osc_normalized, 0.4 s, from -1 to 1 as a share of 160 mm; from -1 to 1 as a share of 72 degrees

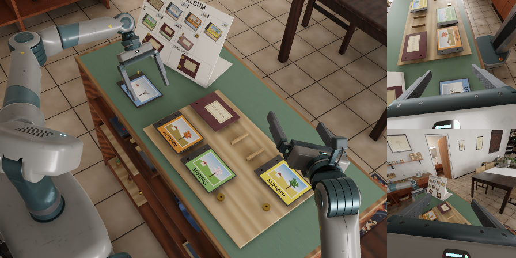R 643 -138 408, 52 80 -29, 76 -59 -28, 128. L 579 444 80, -2 -62 -79, -100 4 -1, 128. Camera 44 -453 1159, 40 47 -78, 79 -62 3

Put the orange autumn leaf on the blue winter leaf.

[0.000, 0.001, 0.000, 0.000, 0.000, 0.000, -1.00, -0.029, -0.478, -0.029, 0.015, 0.000, 0.001, -1.00]
